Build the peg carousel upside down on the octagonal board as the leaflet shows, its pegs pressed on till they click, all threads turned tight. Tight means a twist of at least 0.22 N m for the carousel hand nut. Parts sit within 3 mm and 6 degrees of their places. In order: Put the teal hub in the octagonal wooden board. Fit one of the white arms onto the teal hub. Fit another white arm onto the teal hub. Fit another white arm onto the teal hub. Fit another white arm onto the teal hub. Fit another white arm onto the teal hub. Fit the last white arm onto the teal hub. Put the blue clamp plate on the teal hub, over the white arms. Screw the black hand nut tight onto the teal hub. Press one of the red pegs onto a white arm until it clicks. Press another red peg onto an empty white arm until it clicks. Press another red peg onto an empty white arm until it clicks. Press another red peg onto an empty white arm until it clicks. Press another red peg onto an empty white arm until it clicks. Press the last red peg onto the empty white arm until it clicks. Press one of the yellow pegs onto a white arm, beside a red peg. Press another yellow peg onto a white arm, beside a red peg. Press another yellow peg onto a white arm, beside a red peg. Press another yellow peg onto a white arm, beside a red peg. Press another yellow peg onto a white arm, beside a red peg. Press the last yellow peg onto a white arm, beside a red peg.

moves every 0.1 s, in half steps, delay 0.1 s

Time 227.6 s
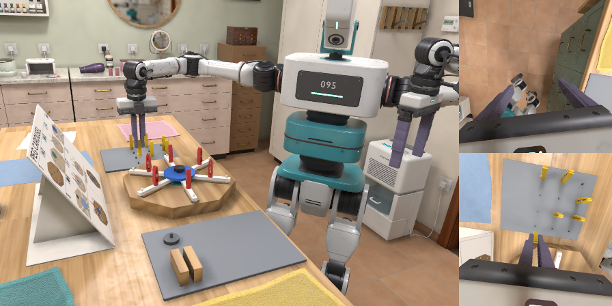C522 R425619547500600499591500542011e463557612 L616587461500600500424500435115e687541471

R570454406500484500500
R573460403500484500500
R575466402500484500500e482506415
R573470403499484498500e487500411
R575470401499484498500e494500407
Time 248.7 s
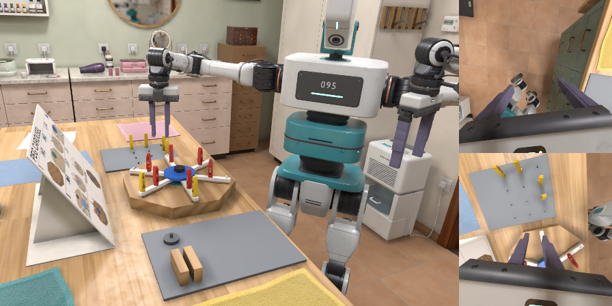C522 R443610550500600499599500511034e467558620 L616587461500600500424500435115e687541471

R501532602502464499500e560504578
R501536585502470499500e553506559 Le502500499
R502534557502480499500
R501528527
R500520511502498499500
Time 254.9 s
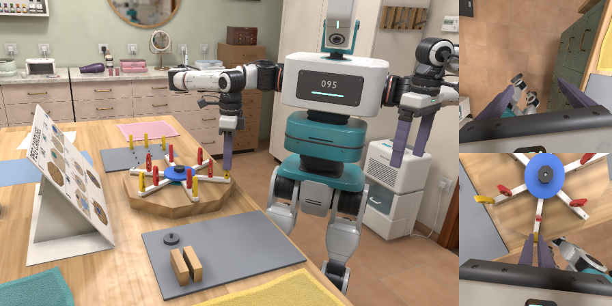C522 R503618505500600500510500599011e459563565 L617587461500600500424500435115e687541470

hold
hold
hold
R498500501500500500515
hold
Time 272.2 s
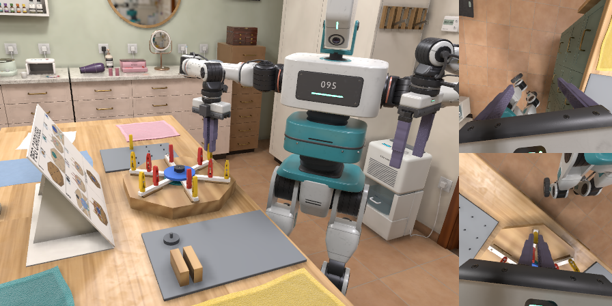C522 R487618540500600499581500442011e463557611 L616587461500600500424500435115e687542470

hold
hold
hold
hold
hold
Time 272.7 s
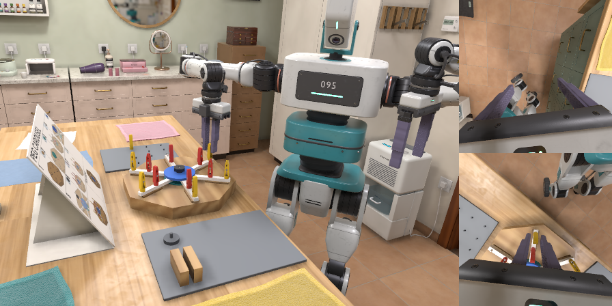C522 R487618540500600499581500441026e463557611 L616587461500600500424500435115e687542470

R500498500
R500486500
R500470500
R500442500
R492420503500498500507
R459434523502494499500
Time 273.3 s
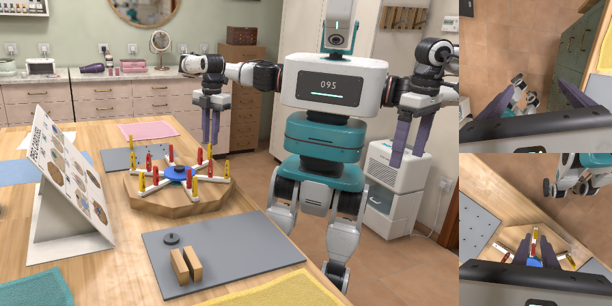C522 R487608540500600499581500441026e463557610 L616587461500600500424500435115e687542470

R427464544502486499500e522502554
R405490556500476500500e534508571
R402504557500468500500
R401512555501462502500
R399516556501460502500
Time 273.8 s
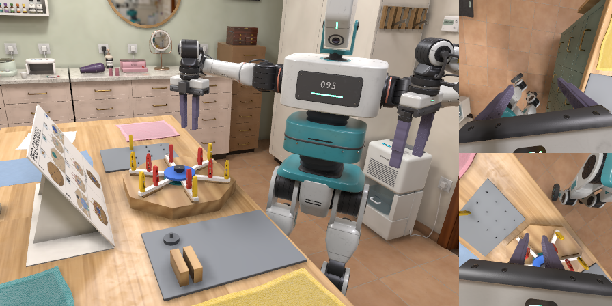C522 R466602552501600499591499459033e469558623 L616587461500600500424500435115e687542470

R400518558503460501500
R400520558503460501500e516502522
R401522555501460502500e509506514
R400522553499460503500
R399524556501458502500
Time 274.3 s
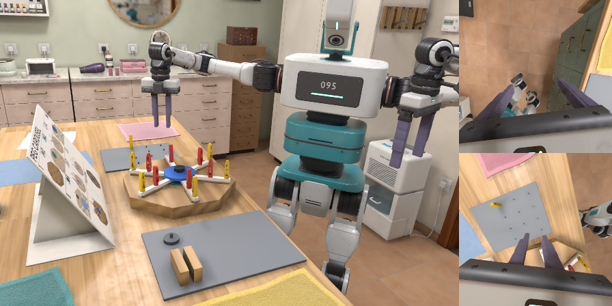C522 R439607568501600499600499496033e475558631 L616587461500600500424500435115e687542470

R399528556501458504500
R400530553501460504500
R406532551501462502500e482504479
R418536545501468502500
R436536534501474504500
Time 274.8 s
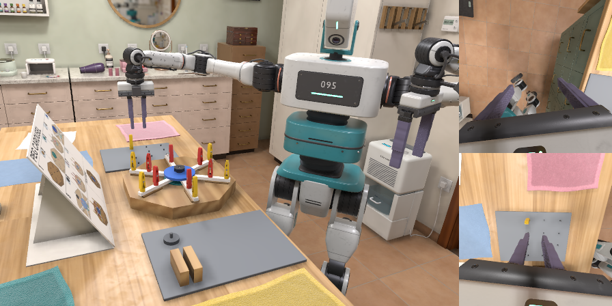C522 R413615583501600499595499532033e473557628 L616587461500600500424500435115e687542470

R463532520501484504500
R483526506
hold
R497504499
R500502500
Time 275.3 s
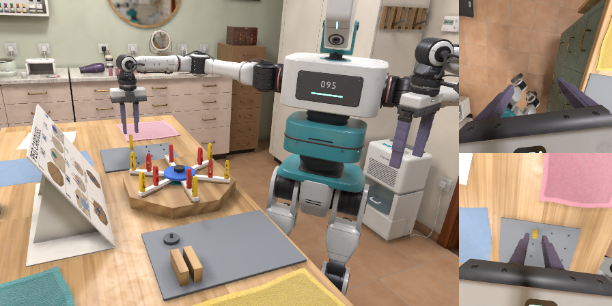C522 R406621586500600500591500541033e471557625 L616587461500600500424500435115e687542470

hold
R500502500
R500512500
R499522498
R497530499
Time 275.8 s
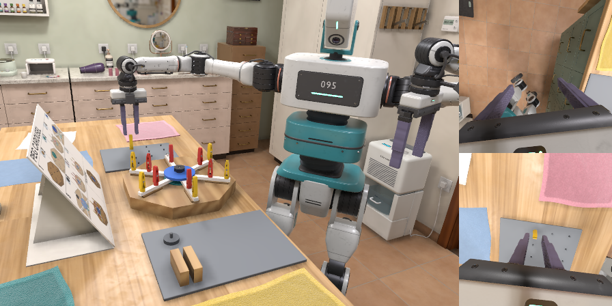C522 R406623586500600500591500541033e471557625 L616587461500600500424500435115e687542470

R497534499
R500528500
R500516500500500500467
hold
R500502500
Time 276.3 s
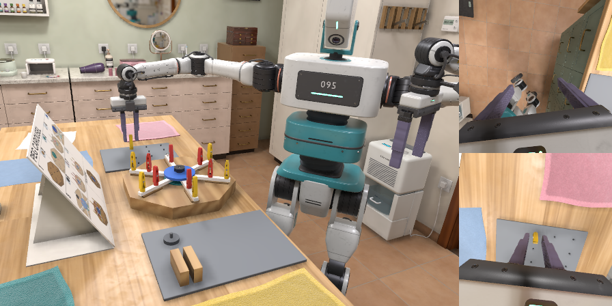C522 R406630586500600500591500541033e470557625 L616587461500600500424500435115e687542470

hold
hold
hold
R500498500
R500486500
R503472497
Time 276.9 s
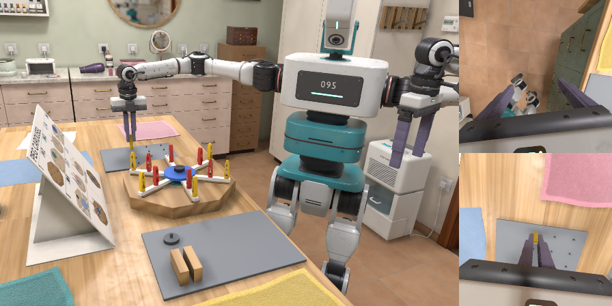C522 R406630586500600500591500541011e470557625 L616587461500600500424500435115e687542470

R517456483500498500500
R535446466500494500500
R554450449500488500500e503506508
R568460435499482498500
R574470428499480498500
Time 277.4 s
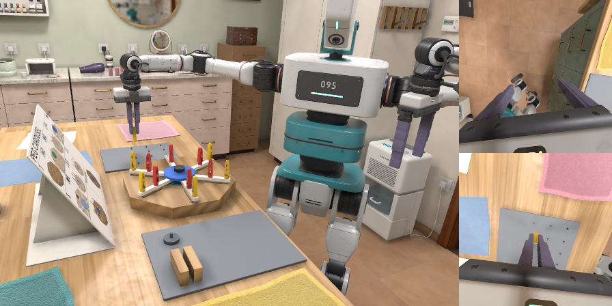C522 R413618579499600500589501545011e472557627 L616587461500600500424500435115e687542470

R578476427501480497500
R577480425501478497500
R577482425499478498500
R577486425499478498500
R574490428499478498500
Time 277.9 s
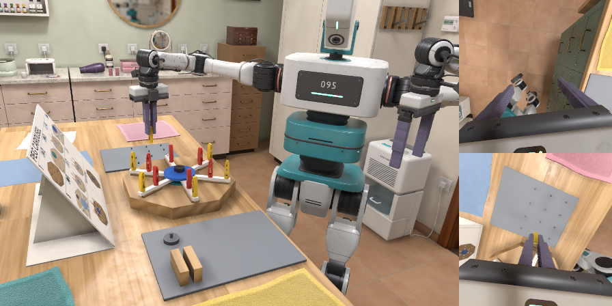C522 R434612559499600501579500562011e470557624 L616587461500600500424500435115e687542470

R565500438499482498500
R552508451499486498500
R531516469
R512520487
R503514497
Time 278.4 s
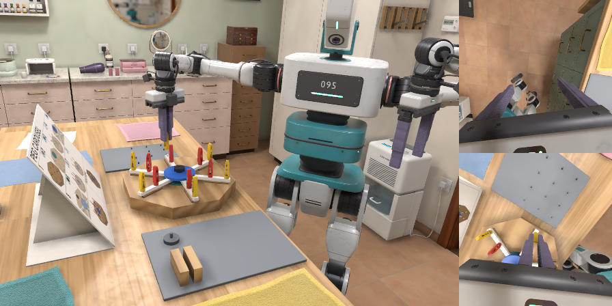C522 R449612544500600501569500573011e465557616 L616587461500600500424500435115e687542470

R500504500498498501500
hold
R500498500500500500500
hold
R500502500
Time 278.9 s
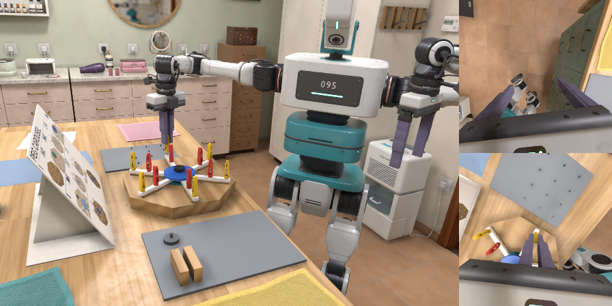C522 R449614544500600500568500573011e466557617 L616587461500600500424500435115e687542470

R500506500
R501510502
R501514502500504500500
R500514500500510500500
R500512500500518500500
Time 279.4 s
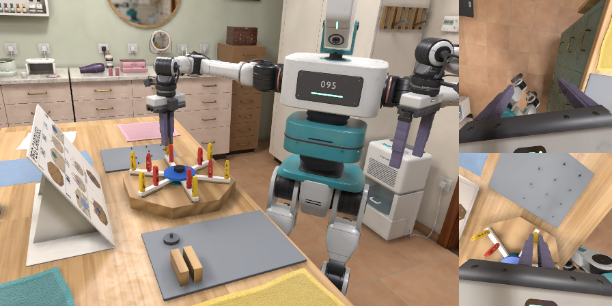C522 R450616544500600500569500572011e466557617 L616587461500600500424500435115e687542470

R500512500500526500500
R500516500499532498500e499506503
R500520500499534498500e499506503
R500524500499532498500e501504502
R499526498500526500500
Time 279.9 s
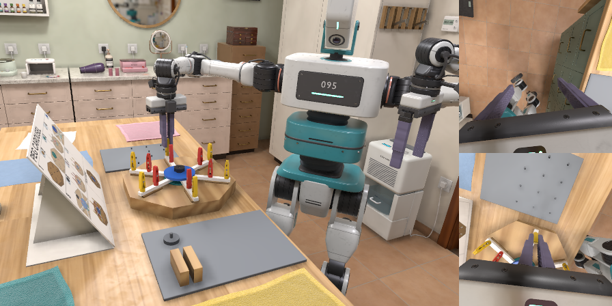C522 R450617544500600500585500553011e466557617 L617587461500600500424500435115e687542470

R499530498500518500500
R499526498499510498500
R500516500
R500502500
R499500498
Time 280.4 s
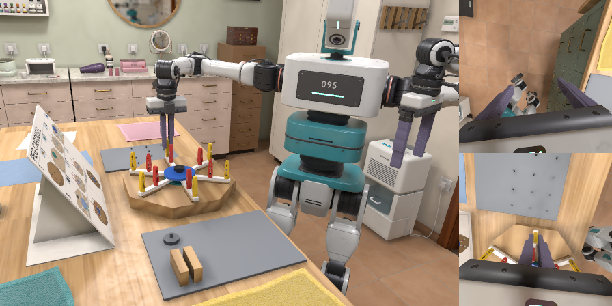C522 R450618544500600500591500541011e466558617 L617587461500600500424500435115e687542470

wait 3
R500500500
hold
R500500500500500500515
hold
hold
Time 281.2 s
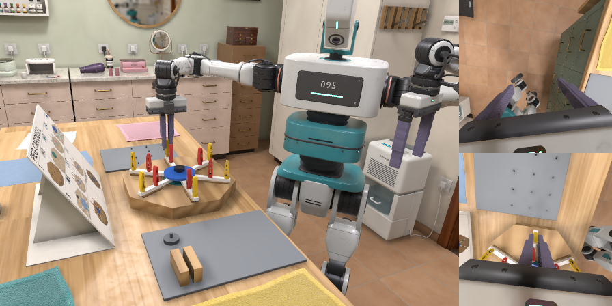C522 R450618544500600500591500540011e466558618 L616587461500600500424500435115e687542470

hold
hold
hold
R500492500
R500480500
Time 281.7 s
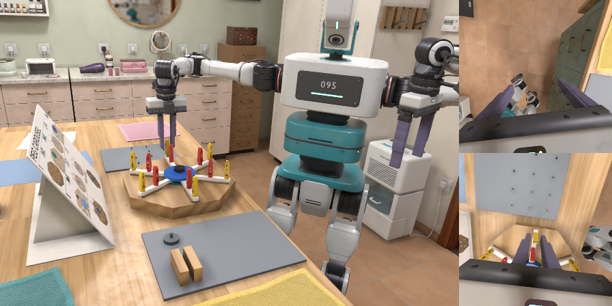C522 R450618544500600500591500540026e466558617 L616587461500600500424500435115e687542470

R499458498
R499434498
R513418502500500500540
R534412505500500500540
R557424511502500499540
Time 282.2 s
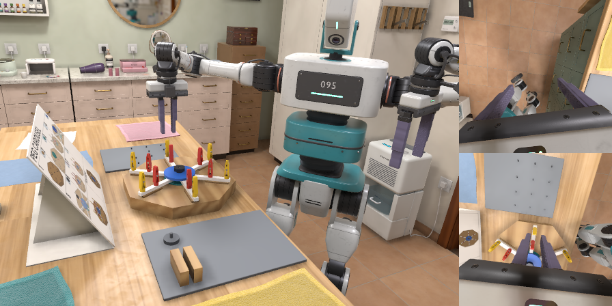C522 R451602544500600499592500540026e465557616 L616587461500600500424500435115e687542470

R579444514502500499540
R593462517502500499540
R600474517502500499524e501488504 Le500502500
R593482517e505484502
R582486515e501488497
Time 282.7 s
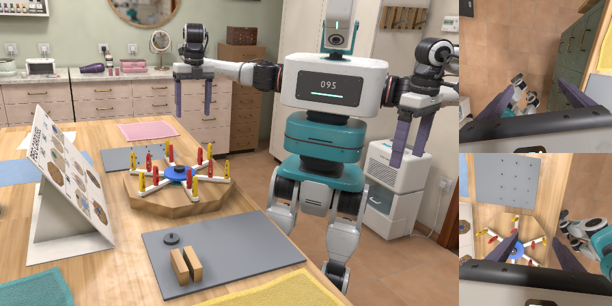C522 R474589548499600500591501540089e465556615 L616587461500600500424500435115e687542470

R563490509e500490494
R543494506e498492494
R524498502
hold
hold
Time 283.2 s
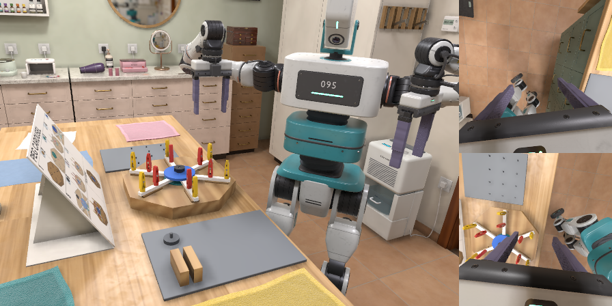C522 R486587550500600500591500540089e464553613 L616587461500600500424500435115e687542470

hold
hold
hold
hold
hold
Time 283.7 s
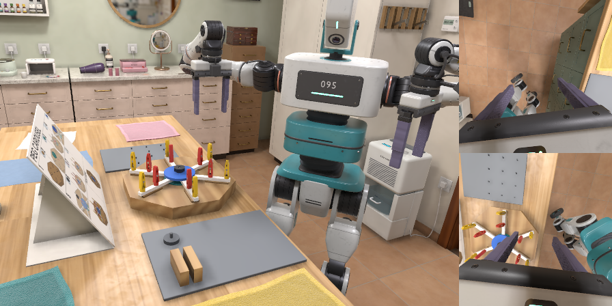C522 R487587550500600500591500540089e464553613 L616587461500600500424500435115e687542470

hold
hold
hold
hold
hold
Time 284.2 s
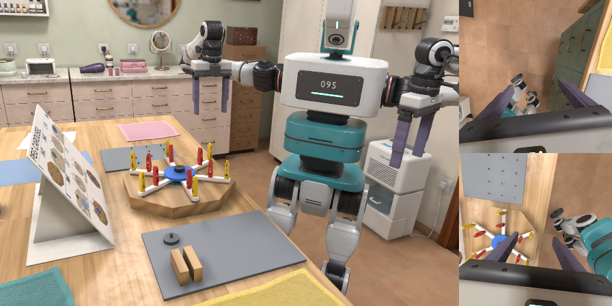C522 R486587550500600500592500540089e464553613 L616587461500600500424500435115e687542470

done
